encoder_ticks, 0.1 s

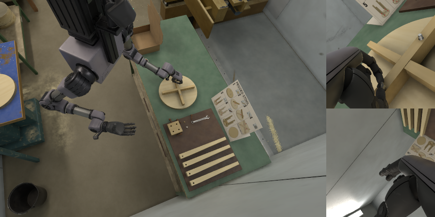R joints -50 15 135 0 25 -172, 310 -284 1374, 53 17 83, 81 18 -56, 96, tips 15 -12 123, 26 105 124, 5 106 125, -16 106 122, -40 102 103. L joints -11 12 83 -5 -38 29, 396 394 925, -1 0 -100, -94 -34 1, 1, tips 15 -35 108, 22 -57 109, 5 -43 68, -11 -40 60, -27 -38 55. Torso joints 738. Base. Camera 591 -510 2409, -12 38 -92, 91 42 5
1480,2223,3580,2050,2337,87,96,15,-12,123,26,105,124,5,106,125,-16,106,122,-40,102,103,1923,2189,2993,1988,1611,2379,1,15,-35,108,22,-57,109,5,-43,68,-11,-40,60,-27,-38,55,738,0,0,2048

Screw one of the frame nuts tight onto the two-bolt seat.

1480,2220,3580,2047,2337,89,96,15,-12,123,26,105,124,5,106,125,-16,106,122,-40,102,103,1922,2264,3020,2317,1616,1973,0,16,-41,105,21,-50,105,5,-43,66,-11,-41,58,-27,-39,53,738,0,0,2048
